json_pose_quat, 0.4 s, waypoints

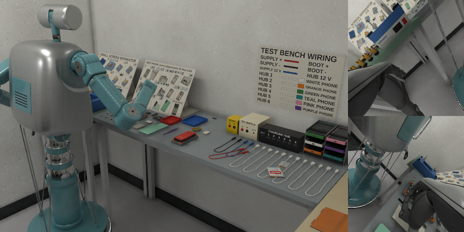R 323 -242 852, 1 1 -100, -5 100 1, 0, tips 18 38 106, 20 51 108, 7 44 64. L 80 305 720, 0 0 -100, -100 -1 0, 96, tips 15 12 123, 21 -106 124, 4 -106 125. Base. Camera -846 -1575 1543, 70 62 -36, 66 -75 -1
{"right": {"position": [0.323, -0.242, 0.852], "rotation": [0.003, -0.027, 1.000, 0.003], "gripper": 0.000, "thumb": [0.018, 0.038, 0.106], "index": [0.020, 0.051, 0.108], "middle": [0.007, 0.044, 0.064]}, "left": {"position": [0.080, 0.305, 0.720], "rotation": [0.000, 0.710, -0.704, -0.001], "gripper": 0.096, "thumb": [0.015, 0.012, 0.123], "index": [0.021, -0.106, 0.124], "middle": [0.004, -0.106, 0.125]}, "base": [0.000, 0.000, 0.000]}

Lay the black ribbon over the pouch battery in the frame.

{"right": {"position": [0.341, -0.177, 0.852], "rotation": [0.010, -0.027, 1.000, 0.009], "thumb": [0.019, 0.041, 0.104], "index": [0.020, 0.049, 0.106]}}
